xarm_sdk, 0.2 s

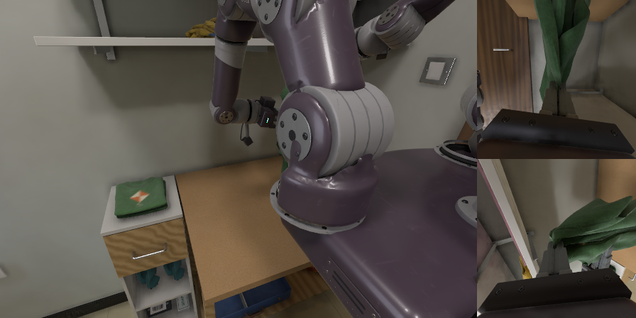R 425 -63 1270, 92 8 -39, -38 -4 -92, 4. L 435 0 1127, 5 -98 -19, 99 1 17, 7. Base. Camera -142 380 1322, 84 -30 -46, -34 -94 0
right.set_servo_cartesian([424.5, -62.9, 1270.2, -112.7, -0.1, -84.8])
right.set_gripper_position(35)
left.set_servo_cartesian([435.1, 0.2, 1127.4, 138.4, 75.4, 50.2])
left.set_gripper_position(62)
base.move(0.0, 0.0, 0.0)

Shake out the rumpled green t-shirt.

right.set_servo_cartesian([426.7, -64.6, 1268.3, -112.7, -0.1, -85.3])
right.set_gripper_position(0)
left.set_servo_cartesian([438.0, 13.9, 1134.1, 132.5, 69.0, 50.0])
left.set_gripper_position(49)
base.move(-0.1, -0.1, 0.0)
